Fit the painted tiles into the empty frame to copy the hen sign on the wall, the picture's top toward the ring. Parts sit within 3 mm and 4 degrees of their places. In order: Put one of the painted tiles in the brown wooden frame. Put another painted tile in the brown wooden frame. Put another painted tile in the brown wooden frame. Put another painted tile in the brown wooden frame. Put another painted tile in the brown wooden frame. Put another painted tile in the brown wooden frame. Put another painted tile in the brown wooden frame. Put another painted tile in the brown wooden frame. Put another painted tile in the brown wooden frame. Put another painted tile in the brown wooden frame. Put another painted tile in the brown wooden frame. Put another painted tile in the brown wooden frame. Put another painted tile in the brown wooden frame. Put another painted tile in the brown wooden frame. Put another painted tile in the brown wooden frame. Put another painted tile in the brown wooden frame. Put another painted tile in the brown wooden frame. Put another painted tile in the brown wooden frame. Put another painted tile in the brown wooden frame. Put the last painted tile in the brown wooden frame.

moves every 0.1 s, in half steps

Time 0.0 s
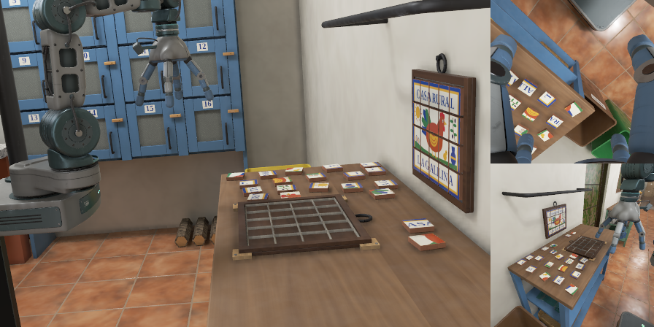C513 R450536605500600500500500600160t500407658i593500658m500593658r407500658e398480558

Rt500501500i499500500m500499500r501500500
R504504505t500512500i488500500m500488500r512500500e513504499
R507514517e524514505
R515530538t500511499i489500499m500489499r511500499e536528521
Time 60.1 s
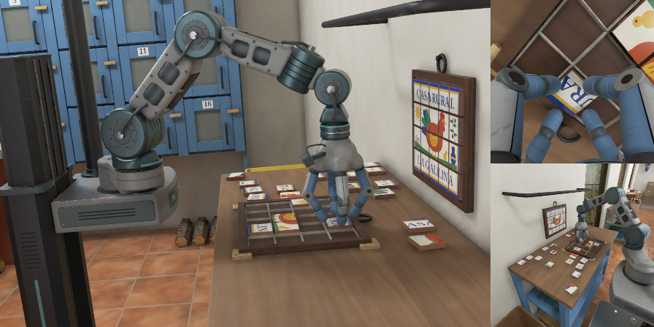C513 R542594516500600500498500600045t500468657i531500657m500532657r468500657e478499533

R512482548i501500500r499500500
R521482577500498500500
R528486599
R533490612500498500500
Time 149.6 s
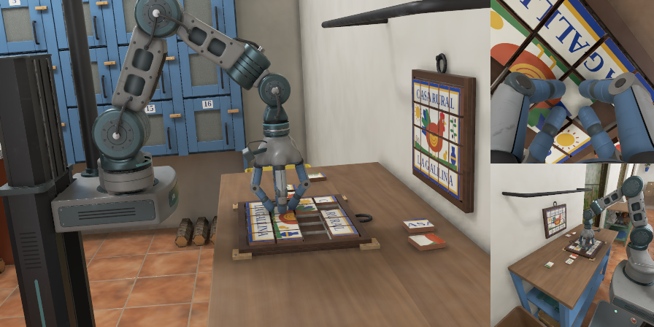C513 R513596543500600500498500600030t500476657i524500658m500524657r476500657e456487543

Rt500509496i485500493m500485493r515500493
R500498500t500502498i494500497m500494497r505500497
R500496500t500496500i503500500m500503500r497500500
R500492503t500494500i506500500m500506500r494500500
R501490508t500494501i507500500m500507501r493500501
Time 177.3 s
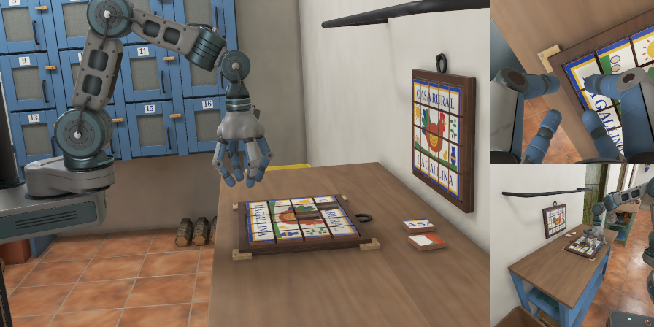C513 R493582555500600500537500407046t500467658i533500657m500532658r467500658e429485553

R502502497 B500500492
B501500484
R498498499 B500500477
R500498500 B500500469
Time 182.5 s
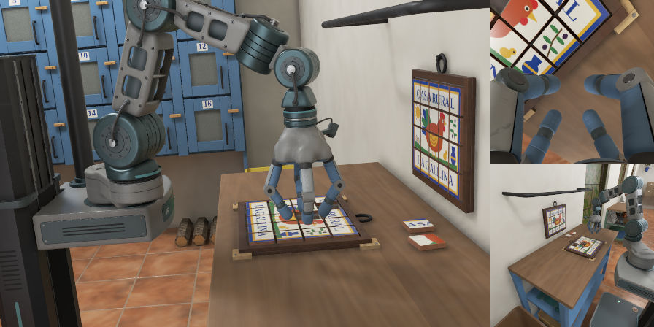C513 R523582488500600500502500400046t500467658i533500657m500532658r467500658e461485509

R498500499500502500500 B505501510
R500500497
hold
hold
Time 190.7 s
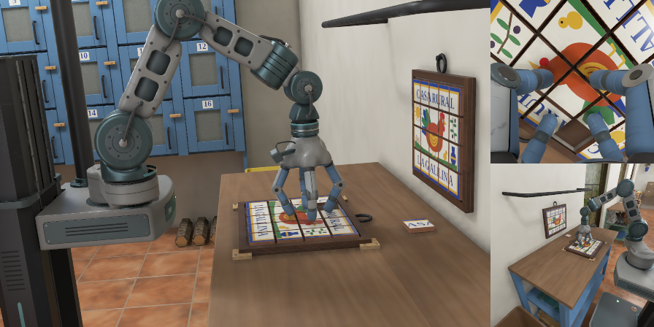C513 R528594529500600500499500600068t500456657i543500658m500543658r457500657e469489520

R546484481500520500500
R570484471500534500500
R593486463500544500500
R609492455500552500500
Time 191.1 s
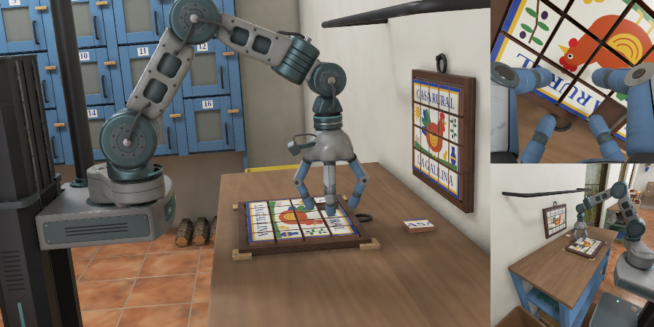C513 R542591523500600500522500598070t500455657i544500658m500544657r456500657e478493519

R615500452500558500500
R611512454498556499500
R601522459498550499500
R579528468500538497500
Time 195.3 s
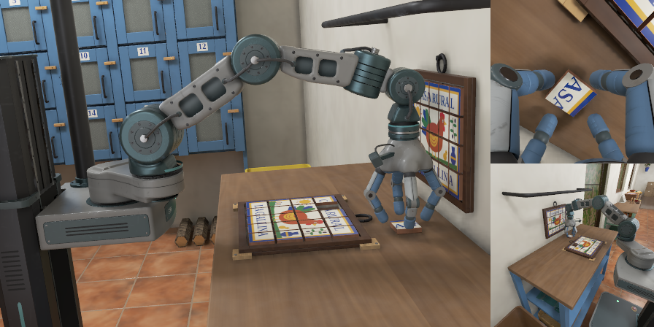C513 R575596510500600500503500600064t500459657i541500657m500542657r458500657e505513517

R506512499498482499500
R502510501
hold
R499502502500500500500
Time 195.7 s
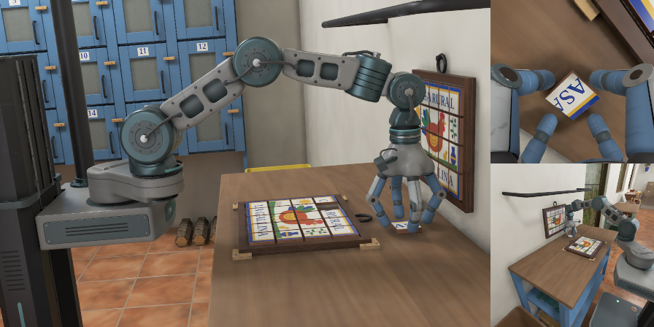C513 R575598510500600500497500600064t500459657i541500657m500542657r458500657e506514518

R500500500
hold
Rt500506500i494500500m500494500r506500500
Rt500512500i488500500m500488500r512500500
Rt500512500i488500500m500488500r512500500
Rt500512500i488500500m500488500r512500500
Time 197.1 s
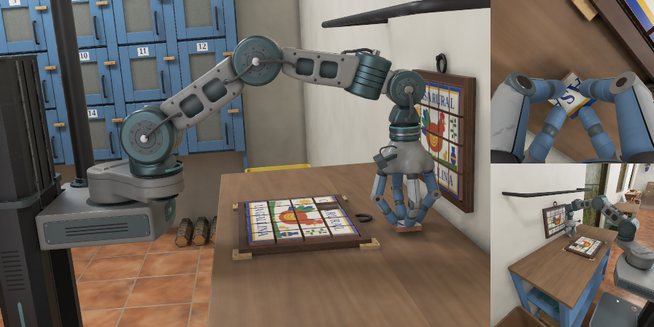C513 R575596510500600500499500600030t500476657i525500657m500525657r476500657e506513518

R488476513500518500500t500511496i484500493m500484493r515500494
R475474524500534500500t500512495i482500492m500483492r516500493
R463476535500552500500m500482492r517500492e464466509
R448480549500570500500
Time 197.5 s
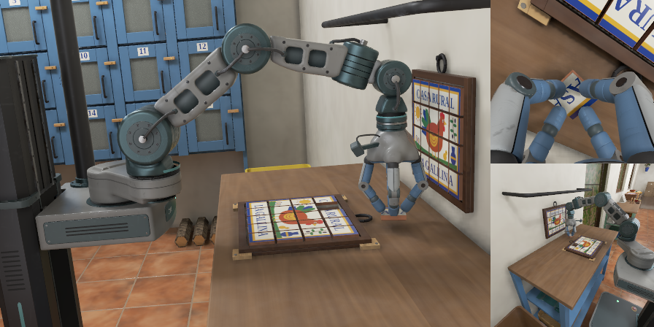C513 R569591516500600500529500596030t500476657i525500657m500525657r476500657e500507519

R437486561500582500500
R430492570502588501500
R426498572502590501500
R427502571502590501500
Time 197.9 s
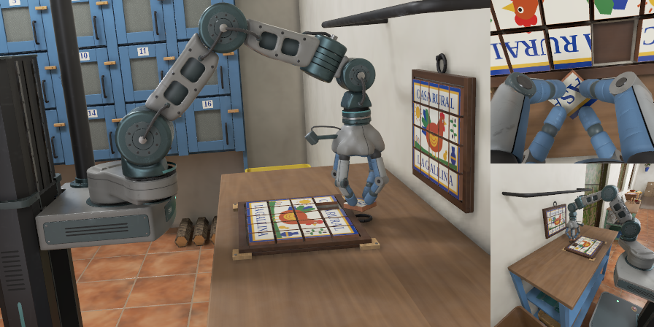C513 R554590531501600499581500559030t500476657i525500657m500525657r476500657e489497524

R432504567502588501500
R445504556502576501500
R457504543502562501500
R469504529502544501500
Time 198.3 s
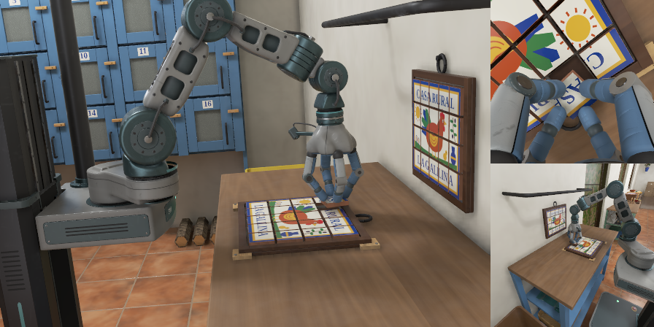C513 R543591542501600500599499510030t500476657i525500657m500525657r476500657e481491529

R480502518500526503500
R493500507502512501500
hold
hold
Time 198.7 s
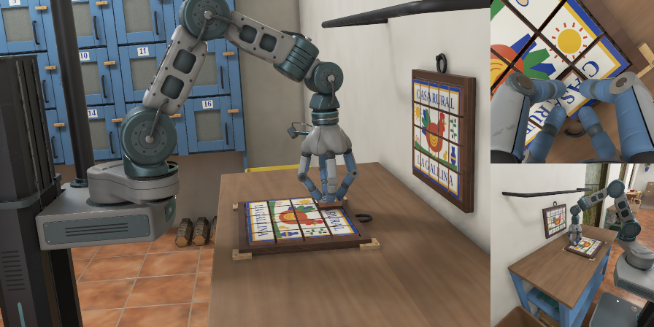C513 R541591544500600500600500502030t500476657i525500657m500525657r476500657e480490529

R500500500
R500504500
R498508499
R500510497
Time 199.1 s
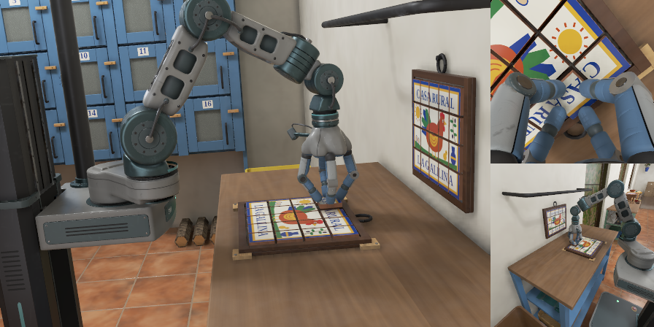C513 R541593543500600500600500502030t500476657i525500657m500525657r476500657e480490529

R500512500
R500512500
R500510500
R500508500e502508497
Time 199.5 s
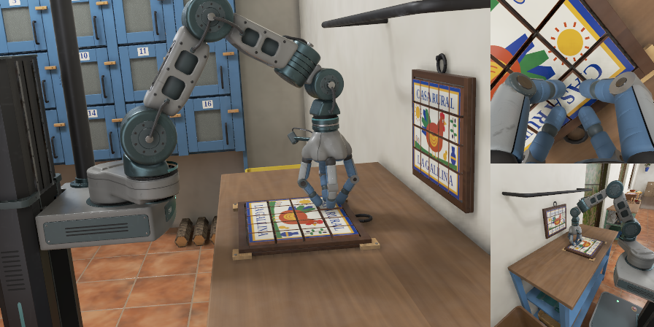C513 R541595543500600500600500502030t500476657i525500657m500525657r476500657e481491530

R500510500
hold
R500500500
hold
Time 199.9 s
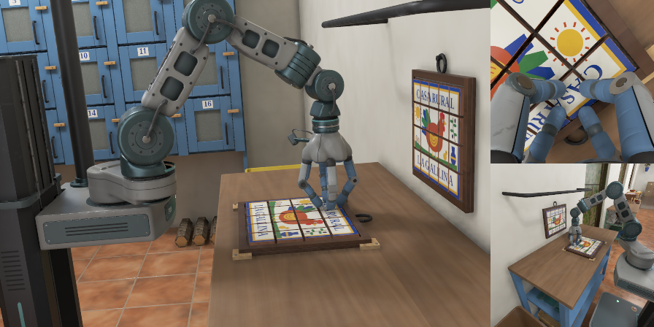C513 R541596543500600500600500502030t500476657i525500657m500525657r476500657e482492529

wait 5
R500498500t500501498i494500496m500494496r505500497
R500496500t500481501i517500501m500517501r482500501
R500494500t500471501i532500501m500532501r467500501
R500490500t500472501i533500501m500534501r466500501
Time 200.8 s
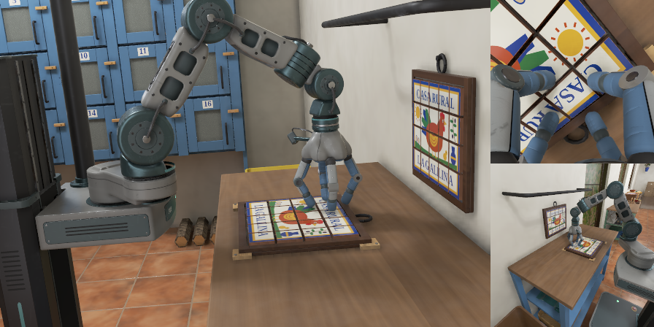C513 R541595543500600500600500502071t500454658i544500658m500544658r455500658e481492529

R500482500t500480499
R498468499t500490499
R493456500
R478444499m500501500
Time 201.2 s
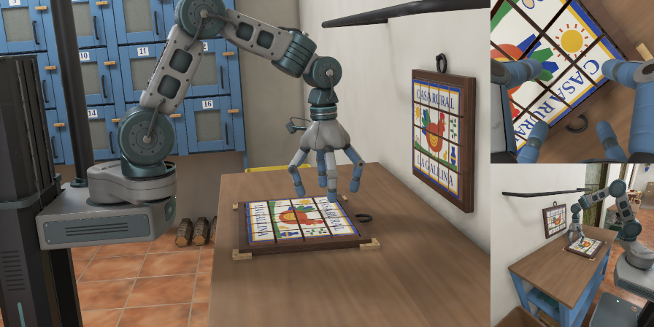C513 R540587543500600500600500502100t500440657i559500658m500560657r441500657e478489528

R461436496
R439432493
R419432493499498502500
R403436492
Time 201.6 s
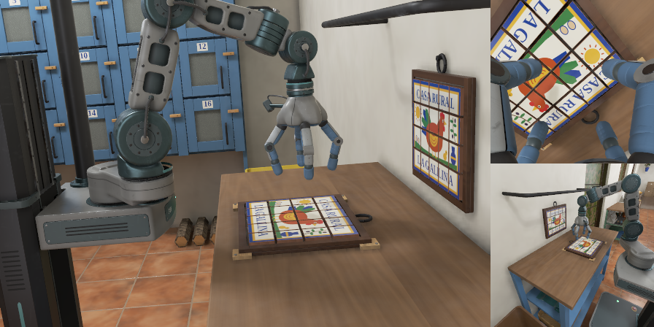C513 R525573542501600500600499503100t500440657i559500658m500560657r441500657e463483525

R391440491
R387450490
R393460492
R410476492
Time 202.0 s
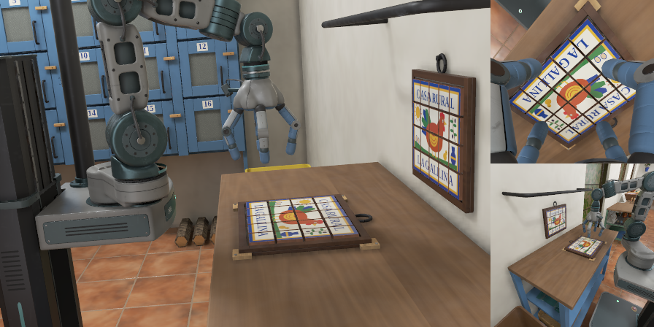C513 R503563540501600500600499503100t500440657i559500658m500560657r441500657e439480517

R429490493
R451498497
R470500498
hold
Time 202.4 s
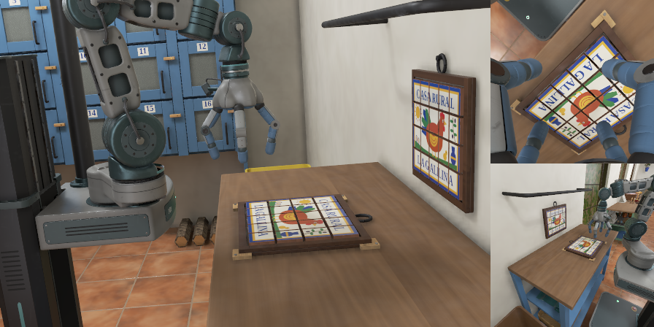C513 R493562539501600500600499503100t500440657i559500658m500560657r441500657e428481512

R496500499
hold
hold
hold
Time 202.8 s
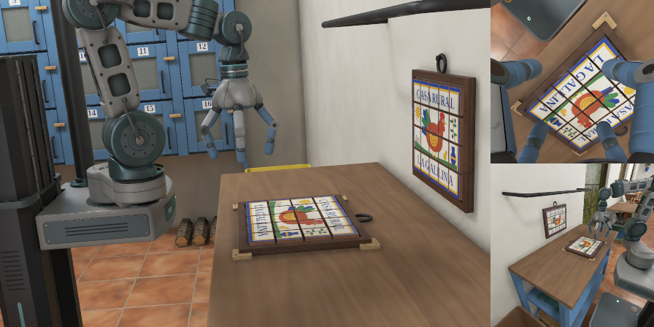C513 R493562539500600500600500503100t500440657i559500658m500560657r441500657e428481512

hold
hold
hold
hold
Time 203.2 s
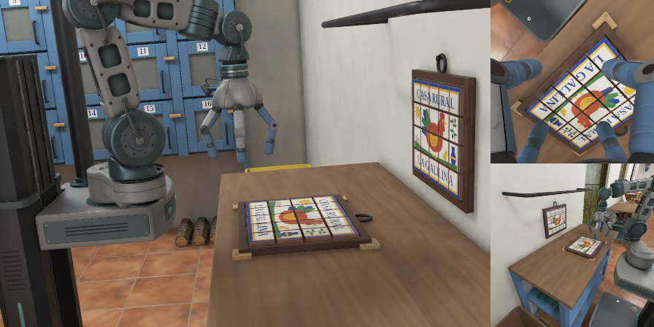C513 R493562539500600500600500503100t500440657i559500658m500560657r441500657e428481512

done
